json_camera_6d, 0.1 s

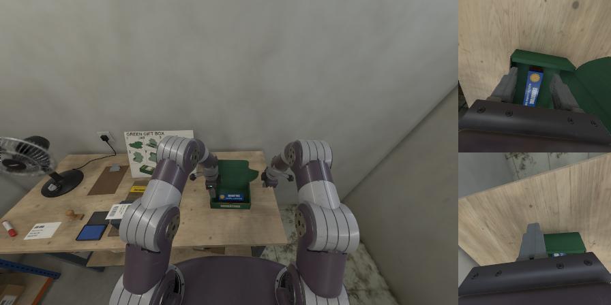R 203 182 852, -9 60 80, -5 80 -60, 0. L -83 200 816, 2 72 69, 3 -69 72, 59. Base. Camera 818, 0 -73 -69
{"right": {"position": [0.203, 0.182, 0.852], "rotation": [0.995, 0.094, 0.044, -0.049, 0.798, -0.601], "gripper": 0.000}, "left": {"position": [-0.083, 0.200, 0.816], "rotation": [-0.999, -0.007, 0.033, 0.029, -0.691, 0.722], "gripper": 0.059}, "base": [0.000, 0.000, 0.000]}

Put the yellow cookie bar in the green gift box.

{"right": {"position": [0.203, 0.182, 0.852], "rotation": [0.995, 0.093, 0.044, -0.049, 0.798, -0.600], "gripper": 0.000}, "left": {"position": [-0.138, 0.196, 0.812], "rotation": [-1.000, -0.012, 0.027, 0.028, -0.689, 0.725], "gripper": 0.059}, "base": [0.000, 0.000, 0.000]}
